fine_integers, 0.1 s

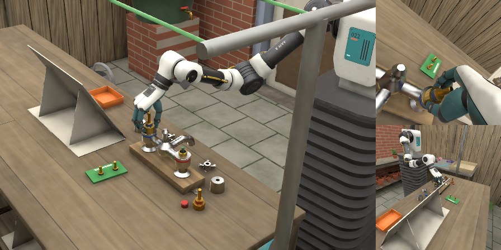R 567 -444 118, -1 -1 -100, 98 -19 0, 27, tips 22 26 124, 23 70 125, 6 65 125, -10 42 56, -22 42 51. Base. Camera 1471 618 949, -62 -60 -51, -71 71 2
56732,-44390,11795,24238,19905,-168,2688,2232,2552,12401,2326,6960,12519,601,6521,12458,-976,4206,5628,-2199,4155,5084,0,0,0

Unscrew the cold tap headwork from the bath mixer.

56853,-43762,11889,22137,22249,-21,1193,1997,6686,10483,2083,4604,11743,505,4911,11752,-1076,4306,5528,-2138,4083,5136,-3,5,-1
